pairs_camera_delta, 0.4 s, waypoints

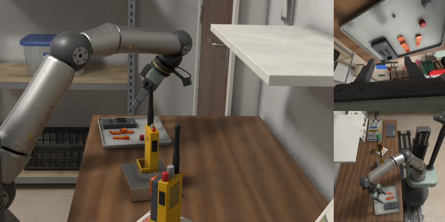R -88 -31 1455, -56 75 35, -17 31 -94, 67. Base. Camera 527, 3 -95 -31

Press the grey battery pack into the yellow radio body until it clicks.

position x=-26 y=+21 z=+41 rotation rx=+0.7 ry=-22.3 rz=+0.4 | base forward=+0 left=+0 turn_left=+0.0
